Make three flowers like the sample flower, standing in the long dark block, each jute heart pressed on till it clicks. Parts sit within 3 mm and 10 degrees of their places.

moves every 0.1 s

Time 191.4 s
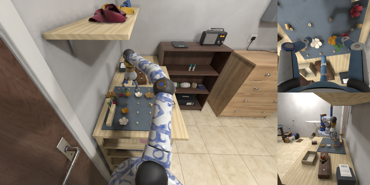C539 R488627425501600503429499570072t500456647i538522646m462522646e527575353

R533531525498500499500
R527528520498500499500
R519523514
R510514508500500499500
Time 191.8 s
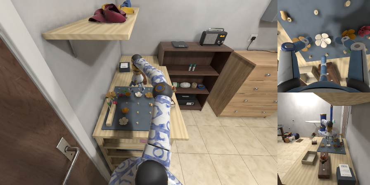C539 R499639432501600500429501570072t500456647i538522646m462522646e528585357

R504508503
R501504501
hold
hold
hold
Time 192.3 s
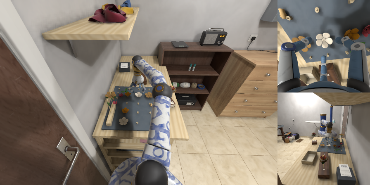C539 R500640433502600500429501570072t500456647i538522646m462522646e528586358

R500505500t500503499i497499500m503499500
R500512500500499499500t500507499i493496499m507496499
R500516501501499498500t500501499i499500500m501499500
R500517501t500498500
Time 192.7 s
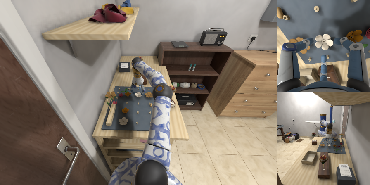C539 R500644433504600501428502570063t500461646i534520646m466520646e528587358

R500515500i503502501
R501511500
R501507500
R500504500
